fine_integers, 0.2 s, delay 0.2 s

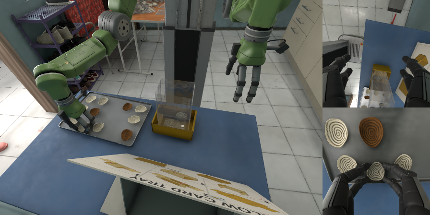R 511 -347 19, 0 0 -100, 6 100 0, 28, tips 19 -22 146, 18 22 147, -18 23 147, -18 -25 147. L 356 226 217, 0 0 -100, 99 15 0, 120, tips 19 68 146, 18 -68 147, -18 -68 147, -18 68 146. Base. Camera 814 107 555, -65 -21 -73, -26 97 -5
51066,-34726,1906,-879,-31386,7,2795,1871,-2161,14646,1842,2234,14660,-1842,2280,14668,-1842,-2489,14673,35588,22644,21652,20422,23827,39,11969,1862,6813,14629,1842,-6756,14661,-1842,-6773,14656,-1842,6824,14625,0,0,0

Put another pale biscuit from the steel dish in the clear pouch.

50736,-33484,6486,-881,-31372,3,1298,1868,-1969,14581,1842,1875,14654,-1842,1911,14669,-1842,-2196,14629,35601,22610,21659,20416,23820,36,12017,1868,6806,14632,1842,-6716,14699,-1842,-6840,14636,-1842,6758,14611,1,-18,-1
